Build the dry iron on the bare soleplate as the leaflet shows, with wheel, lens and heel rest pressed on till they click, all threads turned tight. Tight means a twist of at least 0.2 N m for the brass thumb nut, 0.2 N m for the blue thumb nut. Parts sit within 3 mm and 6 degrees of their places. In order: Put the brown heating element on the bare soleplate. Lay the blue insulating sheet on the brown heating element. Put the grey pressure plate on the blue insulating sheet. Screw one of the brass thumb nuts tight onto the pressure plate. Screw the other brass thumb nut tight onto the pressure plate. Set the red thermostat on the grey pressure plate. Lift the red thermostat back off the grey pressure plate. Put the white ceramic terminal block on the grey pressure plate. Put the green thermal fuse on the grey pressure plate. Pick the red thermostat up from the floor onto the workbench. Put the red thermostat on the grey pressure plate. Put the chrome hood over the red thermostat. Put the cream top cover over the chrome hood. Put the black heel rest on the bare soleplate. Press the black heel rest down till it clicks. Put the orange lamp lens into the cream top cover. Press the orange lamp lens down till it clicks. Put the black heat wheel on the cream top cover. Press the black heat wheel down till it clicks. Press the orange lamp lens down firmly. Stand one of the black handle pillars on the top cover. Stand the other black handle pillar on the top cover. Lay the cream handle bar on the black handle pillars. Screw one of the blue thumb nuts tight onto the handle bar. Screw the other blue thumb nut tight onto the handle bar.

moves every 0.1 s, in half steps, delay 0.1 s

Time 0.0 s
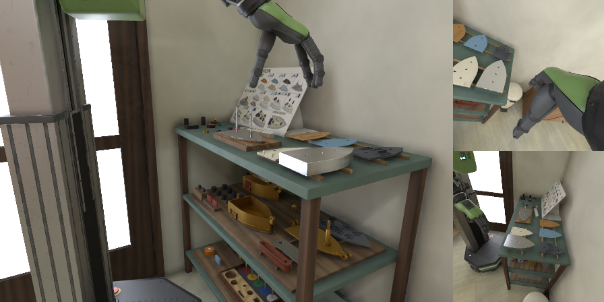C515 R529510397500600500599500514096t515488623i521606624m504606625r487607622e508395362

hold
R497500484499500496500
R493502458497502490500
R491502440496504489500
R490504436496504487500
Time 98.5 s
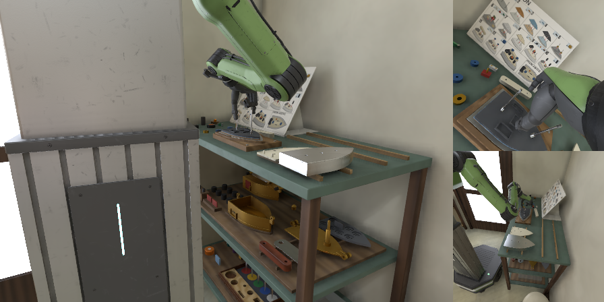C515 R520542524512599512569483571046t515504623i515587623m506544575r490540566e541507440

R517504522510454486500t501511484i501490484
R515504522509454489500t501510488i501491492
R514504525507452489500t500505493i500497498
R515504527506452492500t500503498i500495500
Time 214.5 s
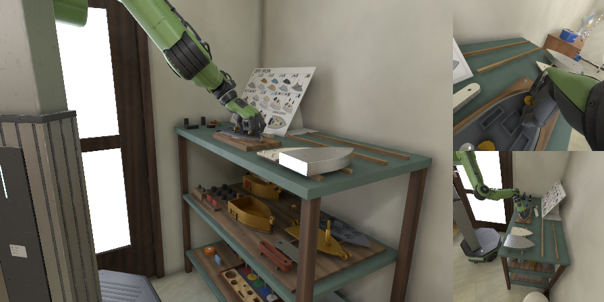C515 R524558505516596525588498453016t517525607i518568608m506544574r490540565e481490433

R503500501501388497500
R503500501501394502500
R503502501501404502500t500505500i500495500m500500501r500500501
R503500503500422500500
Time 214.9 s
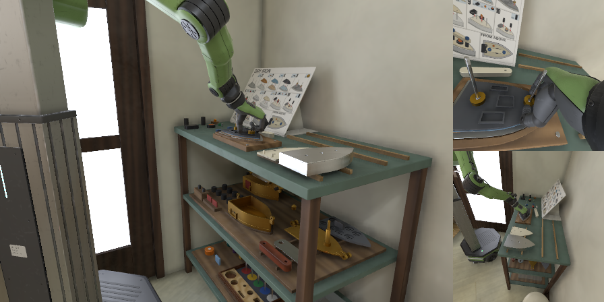C515 R523558506494596529595496531016t517525607i518568608m506544574r490540565e494468425

R503498501502454499500
R502498499500504500500t500499499i500500499
R502500499500548500500t500502498i500497498m500500498r500500498
R500500500502580499500t500505497i501495497m500500497r500500497
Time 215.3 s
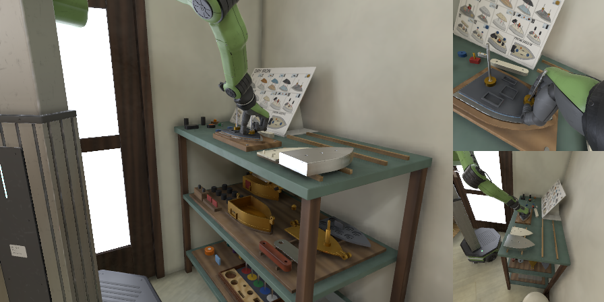C515 R523558506488596526585496552011t517528607i518564608m506544574r490540566e495465426

R497498499502598499500t501507497i501494497m500500497
R498498501500608500500t501508497i501493498m500500497r500500497
R499500503501612504500t501509497m500500497r500500497
R499500503502614506500m500500497
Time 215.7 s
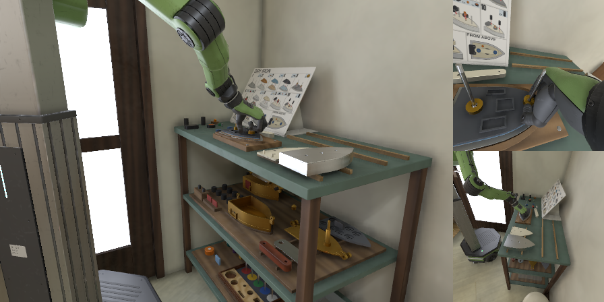C515 R524558505510595528597497478010t517528607i518562607m506544570r490540563e482488431

R499500503501614504500m500500497r500500497
R499500504499616503500m500500497
R499502504496610499500t502506497i501495498
R499500504493588498500t501502499i500498499m500500501r500500501
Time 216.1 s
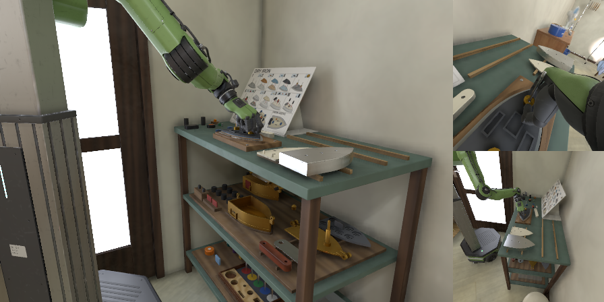C515 R523558505526596513549499413010t516529607i518563607m506544567r490540559e475501456

R501500504493558498500t500499500i500501500m500500502r500500502
R503500501500508500500t500497500i500502500
R502500499506462500500t500495500i500503499
R503500495507422502500
